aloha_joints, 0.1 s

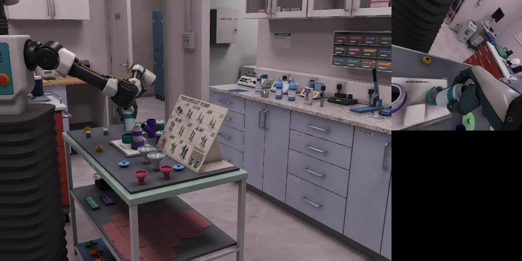R joints 14 58 92 96 -98 -79, 385 -422 164, 3 2 -100, 2 100 2, 42, tips 14 11 124, 24 66 124, 6 70 125, -10 43 56, -22 42 51. Torso joints 427. Base. Camera -1592 -771 613, 97 0 -26, 0 -100 0
[0.239, 1.009, 1.610, 1.681, -1.711, -1.387, 0.44, 0.014, 0.011, 0.124, 0.024, 0.066, 0.124, 0.006, 0.070, 0.125, -0.010, 0.043, 0.056, -0.022, 0.042, 0.051, 0.427, 0.000, 0.000, 0.000]

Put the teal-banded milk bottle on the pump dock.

[0.213, 1.043, 1.603, 1.760, -1.731, -1.488, 0.28, 0.016, 0.034, 0.121, 0.022, 0.056, 0.122, 0.006, 0.058, 0.121, -0.011, 0.043, 0.056, -0.021, 0.041, 0.051, 0.428, 0.000, 0.000, 0.000]
